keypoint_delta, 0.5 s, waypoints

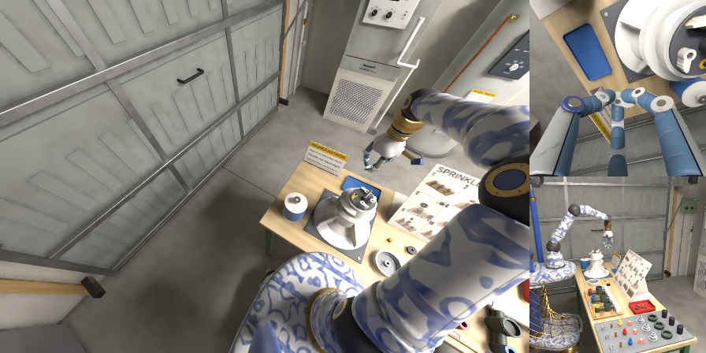R 391 509 398, 0 100 1, -100 0 -8, 10, tips 0 -12 147, 12 7 146, -11 7 147. Base. Camera 1483, 0 82 57, 100 0 0

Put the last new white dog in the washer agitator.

R444431423486499504509499491t500505498i494496497m506496497
